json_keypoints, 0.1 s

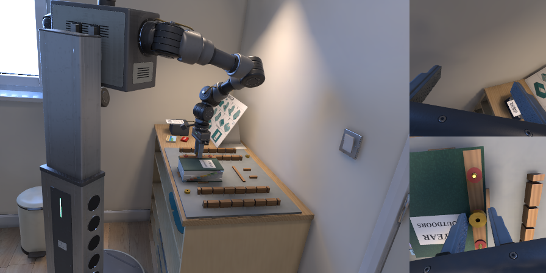R 370 -287 93, 0 0 -100, 66 75 0, 33. L 585 342 435, 85 20 -49, 24 -97 2, 110. Base. Camera -857 -837 652, 87 37 -33, 43 -89 12
{"right": {"points": [369.6, -286.4, 213.3, 352.4, -306.6, 93.3, 387.2, -266.8, 93.3]}, "left": {"points": [482.4, 318.5, 493.1, 600.0, 279.0, 436.2, 569.1, 405.2, 433.1]}, "base": [0.0, 0.0, 0.000]}

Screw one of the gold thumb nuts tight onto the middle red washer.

{"right": {"points": [369.7, -286.5, 213.1, 352.9, -307.0, 93.2, 387.0, -266.5, 93.1]}, "left": {"points": [482.4, 318.3, 493.1, 600.0, 278.9, 436.2, 569.0, 405.1, 433.2]}}
